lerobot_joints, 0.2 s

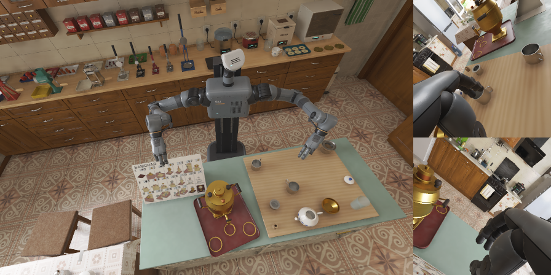R joints -4 73 28 130 74 -75 22, 504 -372 344, 18 3 -98, 97 17 18, 28, tips 17 25 123, 26 69 125, 6 69 124, -13 40 66. L joints -29 59 43 122 95 -82 -35, 384 466 199, 2 0 -100, -76 65 -1, 96, tips 17 12 122, 29 -105 124, 6 -106 124, -13 -40 67. Torso joints 612. Base. Camera 1034 -65 1238, -60 -7 -80, -1 100 -8
{"right_j1.pos": -4.4, "right_j2.pos": 73.2, "right_j3.pos": 28.3, "right_j4.pos": 130.2, "right_j5.pos": 73.5, "right_j6.pos": -74.8, "right_j7.pos": 22.2, "right_grip.pos": 29, "right_thumb_x.pos": 16.7, "right_thumb_y.pos": 24.8, "right_thumb_z.pos": 123.3, "right_index_x.pos": 25.6, "right_index_y.pos": 69.4, "right_index_z.pos": 124.7, "right_middle_x.pos": 5.6, "right_middle_y.pos": 68.9, "right_middle_z.pos": 124.2, "right_ring_x.pos": -13.1, "right_ring_y.pos": 40.0, "right_ring_z.pos": 66.5, "left_j1.pos": -28.6, "left_j2.pos": 58.7, "left_j3.pos": 42.6, "left_j4.pos": 122.2, "left_j5.pos": 95.2, "left_j6.pos": -81.8, "left_j7.pos": -35.3, "left_grip.pos": 100, "left_thumb_x.pos": 16.6, "left_thumb_y.pos": 12.3, "left_thumb_z.pos": 121.8, "left_index_x.pos": 29.0, "left_index_y.pos": -105.3, "left_index_z.pos": 123.6, "left_middle_x.pos": 5.6, "left_middle_y.pos": -106.3, "left_middle_z.pos": 124.5, "left_ring_x.pos": -13.1, "left_ring_y.pos": -40.1, "left_ring_z.pos": 66.6, "t1.pos": 611.6, "forward.pos": 0.0, "left.pos": 0.0, "turn_left.pos": 0.0}

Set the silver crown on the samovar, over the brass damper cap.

{"right_j1.pos": -4.6, "right_j2.pos": 73.0, "right_j3.pos": 28.2, "right_j4.pos": 130.4, "right_j5.pos": 73.3, "right_j6.pos": -74.6, "right_j7.pos": 22.2, "right_grip.pos": 29, "right_thumb_x.pos": 16.8, "right_thumb_y.pos": 24.9, "right_thumb_z.pos": 123.3, "right_index_x.pos": 25.5, "right_index_y.pos": 68.6, "right_index_z.pos": 124.3, "right_middle_x.pos": 5.6, "right_middle_y.pos": 69.1, "right_middle_z.pos": 124.2, "right_ring_x.pos": -13.2, "right_ring_y.pos": 40.0, "right_ring_z.pos": 65.8, "left_j1.pos": -31.4, "left_j2.pos": 56.7, "left_j3.pos": 46.5, "left_j4.pos": 114.1, "left_j5.pos": 97.0, "left_j6.pos": -85.0, "left_j7.pos": -45.1, "left_grip.pos": 100, "left_thumb_x.pos": 16.7, "left_thumb_y.pos": 12.4, "left_thumb_z.pos": 121.8, "left_index_x.pos": 28.6, "left_index_y.pos": -105.8, "left_index_z.pos": 123.0, "left_middle_x.pos": 5.6, "left_middle_y.pos": -106.7, "left_middle_z.pos": 124.1, "left_ring_x.pos": -13.2, "left_ring_y.pos": -40.2, "left_ring_z.pos": 66.4, "t1.pos": 613.4, "forward.pos": 0.0, "left.pos": 0.0, "turn_left.pos": 0.0}
